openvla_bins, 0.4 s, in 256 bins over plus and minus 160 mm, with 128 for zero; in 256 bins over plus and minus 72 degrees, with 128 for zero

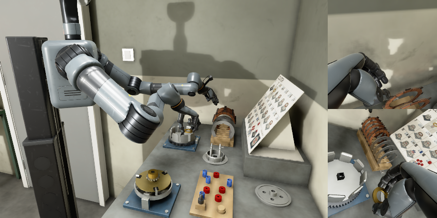R 114 98 1028, 1 95 30, 93 -12 34, 34, tips 17 22 123, 26 73 125, 6 73 124, -13 42 57. L 317 -41 1317, 55 83 9, -29 29 -91, 12, tips 16 -33 123, 25 -61 124, 6 -61 125, -13 -40 67. Base. Camera 524, -1 -95 -30

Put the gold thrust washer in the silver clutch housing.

117 117 200 128 119 125 51 128 128 128 128 128 128 128 128 128 128 128 128 128 128 128 128 128 128 32 128 128 128 128 128 128 128 128 128 128 128 128 128 128 128
